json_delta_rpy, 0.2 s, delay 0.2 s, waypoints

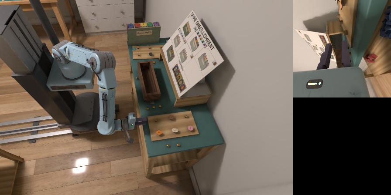R 507 -449 839, 98 11 -17, -15 -15 -98, 26. Base. Camera 459 -832 1670, 8 55 -83, 99 -9 4

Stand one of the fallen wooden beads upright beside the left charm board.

{"arm": {"position": {"x": -13.4, "y": 71.6, "z": 30.0}, "rotation": {"roll": -19.7, "pitch": 11.7, "yaw": 7.8}, "grip": 0.36}, "base": {"forward": 0.1, "left": 0.0, "turn_left": 0.0}}
